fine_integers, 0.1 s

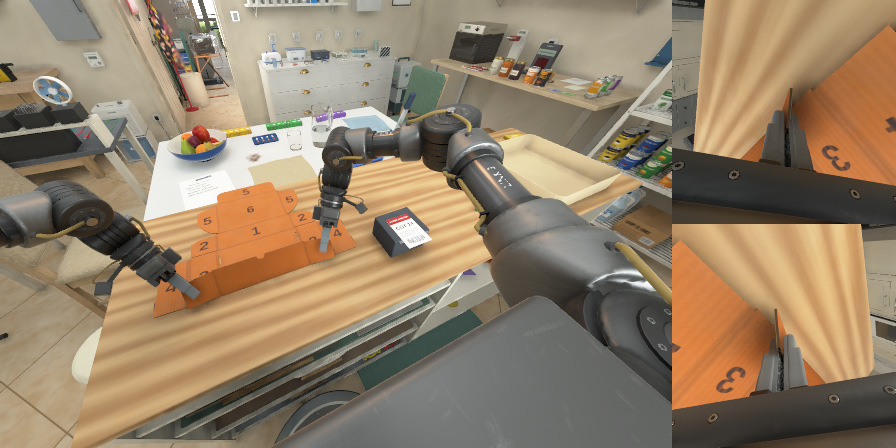R 499 -161 42, -44 41 -80, -77 29 57, 3. L 499 178 42, -43 -42 -80, 77 29 -57, 2. Base. Head -24 46. Camera 122 -33 548, 63 -28 -72, -41 -91 0
49864,-16076,4221,15224,-23959,-9166,250,49948,17814,4219,-15253,-24021,9253,237,0,0,0,-4206,8038

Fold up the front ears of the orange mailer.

49474,-16454,3896,18832,-24720,-8007,172,49498,18039,3994,-18780,-24732,8036,16,-2,0,-3,-4206,8038
